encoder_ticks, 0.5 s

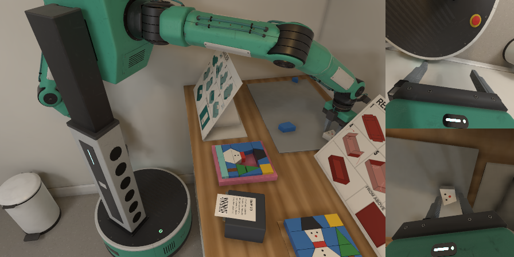R joints 77 85 -118 62 -70 55 6, 379 -816 901, -1 0 -100, -58 -81 1, 44. L joints -27 15 -26 67 1 -36 69, 85 241 467, -1 0 -100, -64 76 0, 110. Torso joints 781. Base. Camera -564 -813 1593, 63 45 -63, 55 -83 -5
2928,3010,710,2748,1255,2674,2121,44,1743,2216,1748,2806,2060,1633,2835,110,781,0,0,2048

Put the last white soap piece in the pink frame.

2949,3027,724,2764,1228,2702,2132,28,1742,2216,1748,2805,2060,1633,2835,110,781,0,0,2048
